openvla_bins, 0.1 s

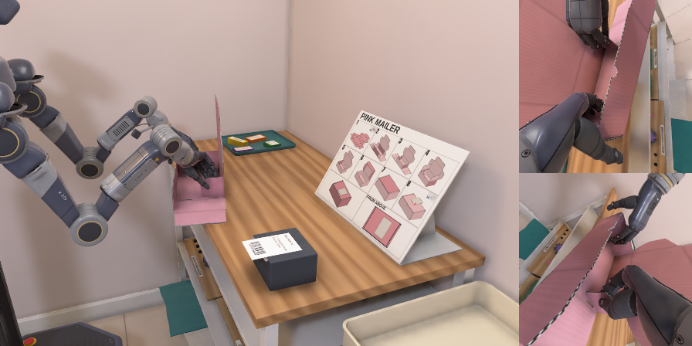R -167 38 1290, 52 77 36, -10 -37 92, 0, tips 15 42 123, 22 54 126, 5 53 125, -13 51 121, -28 49 109. L -277 -30 1473, 5 75 66, -90 -26 36, 88, tips 15 4 125, 21 -98 125, 4 -99 126, -13 -99 122, -29 -100 105. Base. Camera 1419, 0 -93 -38

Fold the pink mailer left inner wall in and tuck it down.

128 128 128 128 128 128 0 128 128 128 128 128 128 128 128 128 128 128 128 128 128 128 130 128 131 131 141 128 234 128 128 128 128 128 128 128 128 128 128 128 128 128 128 128 128 128 128
